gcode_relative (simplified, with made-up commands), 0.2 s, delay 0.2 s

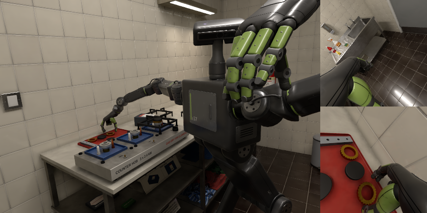R 285 -780 901, 0 0 -100, 82 -57 0, 68, tips 15 5 125, 24 88 126, 6 89 125, -10 40 66, -22 39 59. L 324 426 1302, 0 0 -100, -100 0 0, 96, tips 15 12 123, 21 -106 124, 4 -106 125, -13 -107 122, -28 -104 102. Base. Camera 598 635 1350, -44 -87 -21, -88 46 -6

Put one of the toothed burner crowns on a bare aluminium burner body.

T1 G91 G1 X0.5 Y0.3 Z-6.0 A0.0 B0.4 C0.0 S68.7
